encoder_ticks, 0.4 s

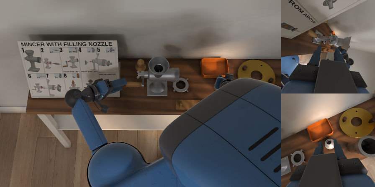R joints 9 -11 120 -12 -71 18, 484 -323 118, 57 -29 -77, -46 -89 0, 37. L joints 17 8 95 66 -95 4, 532 144 170, 28 -86 -42, -1 -44 90, 45. Torso joints 696. Base. Camera -56 197 1424, 39 -9 -92, -21 -98 1
2146,1924,3419,1908,1235,2258,37,2244,2144,3124,2797,971,2091,45,696,0,0,2048

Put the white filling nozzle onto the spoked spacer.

2153,1940,3340,1900,1296,2270,45,2244,2144,3125,2797,970,2091,45,696,0,0,2048
